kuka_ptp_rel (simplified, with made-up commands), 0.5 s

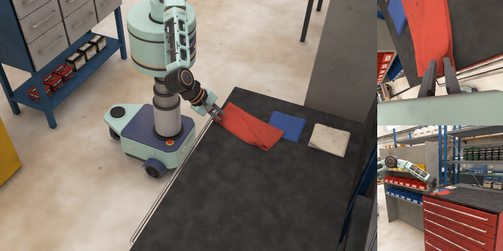R joints 56 63 -4 59 53 64 -57, 553 -543 1020, 61 28 -74, -28 -80 -53, 14. Torso joints 244. Camera 917 -1555 2025, -32 64 -70, 90 44 -1

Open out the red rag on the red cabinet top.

PTP_REL {A1 -1.40, A2 -1.45, A3 -0.90, A4 -7.67, A5 -1.95, A6 5.48, A7 8.20}
